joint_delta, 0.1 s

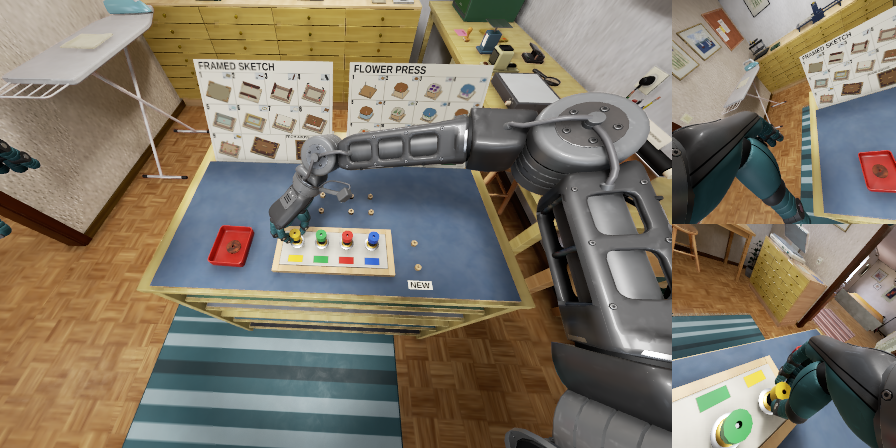R joints 109 32 -119 92 -41 49 120, 519 -48 941, 0 -1 -100, -10 100 -1, 19, tips 16 29 124, 24 62 125, 6 63 125, -10 43 56. L joints 99 53 -61 98 75 -98 40, 560 272 1212, 0 0 -100, -100 0 0, 96, tips 15 12 123, 21 -106 124, 4 -106 125, -13 -107 122. Torso joints 521. Base. Head -24 58. Camera 223 -28 1431, 49 -22 -85, -41 -91 0

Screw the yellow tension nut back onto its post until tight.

R605496385600440314773485t502521494i498489497m499490496r500499501 L500500500499500500500500 B500500500
